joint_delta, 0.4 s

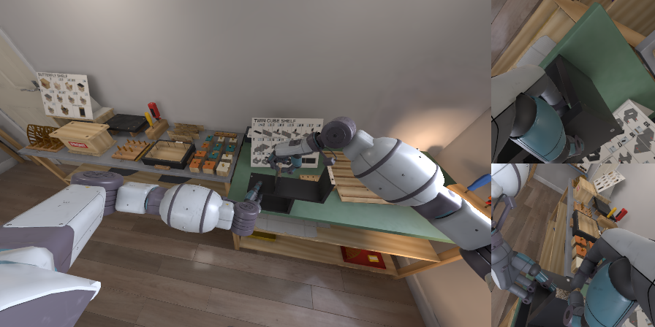R joints 60 44 -52 113 81 -66 -20, 586 -46 275, 2 11 -99, 26 96 11, 0, tips 24 46 132, 27 69 135, 9 55 79. L joints 65 40 -98 122 -5 -72 -91, 593 31 139, 97 -23 0, 0 0 100, 9, tips 20 -41 153, 25 -69 154, 6 -70 154. Torso joints 554. Base. Camera 126 14 757, 70 12 -71, 17 -99 0

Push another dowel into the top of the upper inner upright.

R493498497494495507492500t504520489i503483489m500500500 L502500501501501501499491t504465486i504523490m501512494 T499 B500500500
